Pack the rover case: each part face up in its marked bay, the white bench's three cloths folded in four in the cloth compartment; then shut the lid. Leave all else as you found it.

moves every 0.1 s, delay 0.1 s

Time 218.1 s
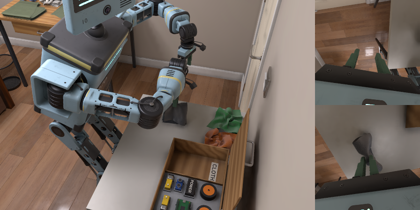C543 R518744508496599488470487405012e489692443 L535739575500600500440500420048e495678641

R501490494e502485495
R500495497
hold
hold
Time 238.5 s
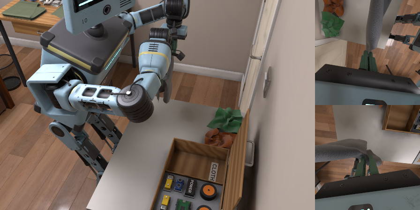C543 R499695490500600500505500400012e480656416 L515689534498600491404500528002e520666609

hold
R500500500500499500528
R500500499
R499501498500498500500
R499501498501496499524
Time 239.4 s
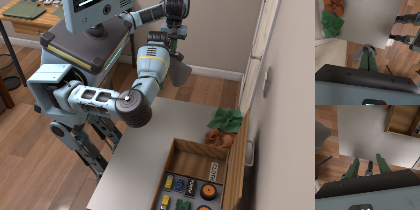C543 R499697488504600508517507402050e477662409 L515689534498600491404501528002e520666609

R498510494512488494500
R498510494512487494500
R498510494512488493500
R498511495512489493500
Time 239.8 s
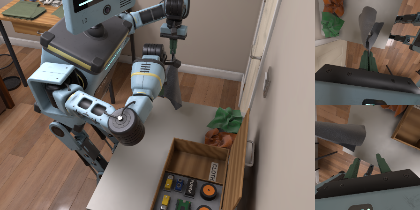C543 R498701485510596527536522409050e470672398 L515689534498600491404501528002e520666609

R499513497512490492500 L500500500501500500500
R500514499512490491500
R501515499512491490500
R501516499512491489500
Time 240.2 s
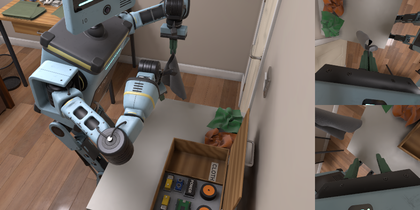C543 R498707484516587546553531422050e460684389 L515689534498600492404500528002e520666609

R500516500511491489500e474522484
R500515500511492489500
R500515500512492489500
R500516499512491489500
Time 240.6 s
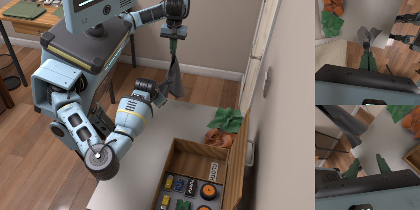C543 R498714484523575563569533435050e448694383 L515689534498600492404500528002e520666609

R500515499512491489500
R500515499512492489500
R500515500511493488500
R501515502511494488500
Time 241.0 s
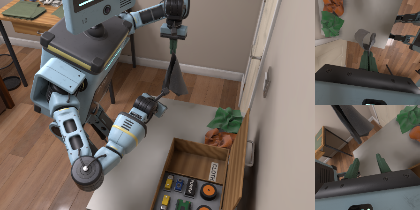C543 R498721484525558578582531451050e436703380 L515689534498600492404500528002e520666609

R502515503512495487500
R502515503512497486500
R501515504512498487500
R501514505512498487500
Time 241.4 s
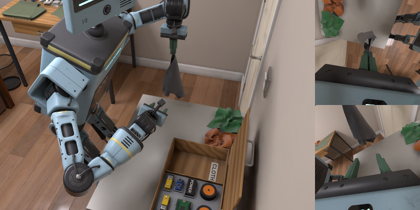C543 R499728485529537588590521462050e428713382 L515689534498600492404500528002e520666609

R502514505512497486500
R502515504511497486500
R501514504511497487500
R500513504510498488500
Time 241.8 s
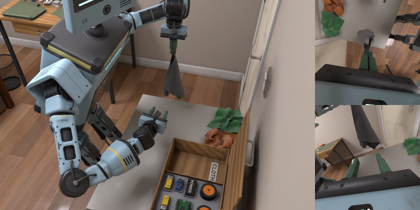C543 R500734487530514594595509469050e420728390 L515689534498600492404500528002e520666609

R500509503508499491500
R500506502505499494500
hold
R500501501501500499500
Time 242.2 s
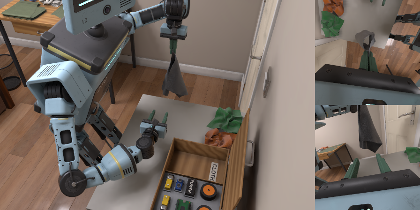C543 R500737488529501596596500471050e417736397 L515689534498600492404500528002e520666608

hold
hold
hold
hold
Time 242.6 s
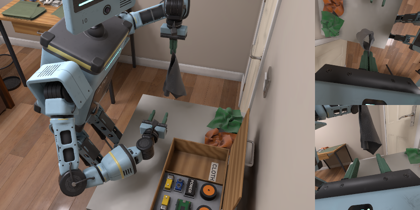C543 R500737488529500596596500471050e417736397 L515689534498600492404500528002e520666608

hold
hold
hold
hold
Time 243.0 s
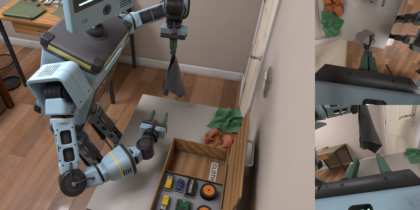C543 R500737488529500596596500471050e417736397 L515689534498600492404500528002e520666608

hold
hold
hold
hold
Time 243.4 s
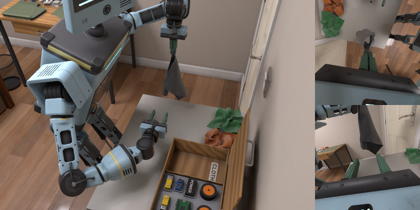C543 R500737488529500596596500471050e417736397 L515689534498600492404500528002e520666608

hold
hold
hold
hold
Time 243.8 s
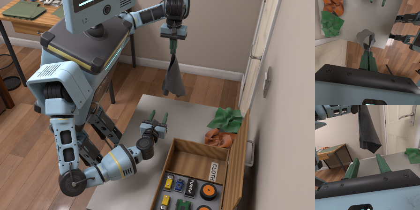C543 R500737488529500596596500471050e417736397 L515689534498600492404500528002e520666608

hold
hold
hold
hold
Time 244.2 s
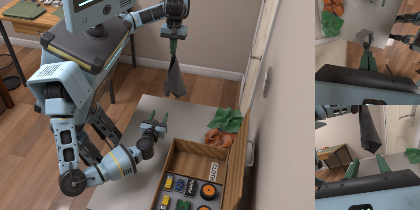C543 R500737488529500596596500471050e417736397 L515689534498600492404500528002e520666608

hold
hold
hold
hold
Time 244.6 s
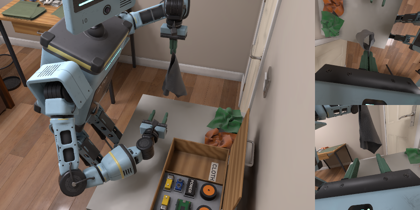C543 R500737488529500596596500471050e417736397 L515689534498600492404500528002e520666608

hold
hold
hold
hold
